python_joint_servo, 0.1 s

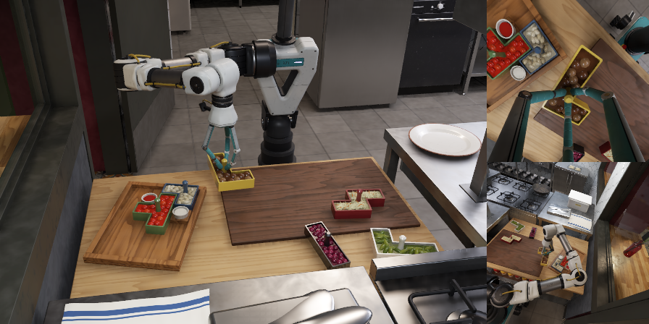R joints 112 66 -88 108 -82 101 123, 491 -283 915, 0 0 -100, -16 99 0, 8, tips 0 -10 198, 10 6 199, -8 5 199. Torso joints 213. Base. Camera 1754 -418 1683, -85 13 -51, 15 99 0
arm.servo_j([1.960, 1.153, -1.537, 1.886, -1.423, 1.757, 2.155])
arm.gripper.move(0.008)
arm.move_thumb(0.000, -0.010, 0.198)
arm.move_index(0.010, 0.006, 0.199)
arm.move_middle(-0.008, 0.005, 0.199)
torso.move(0.213)
base.move(0.000, 0.000, 0.000)

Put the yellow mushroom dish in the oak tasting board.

arm.servo_j([1.996, 1.220, -1.558, 1.710, -1.454, 1.784, 1.999])
arm.gripper.move(0.021)
arm.move_thumb(0.000, 0.010, 0.191)
arm.move_index(-0.017, -0.010, 0.186)
arm.move_middle(0.018, -0.010, 0.185)
torso.move(0.212)
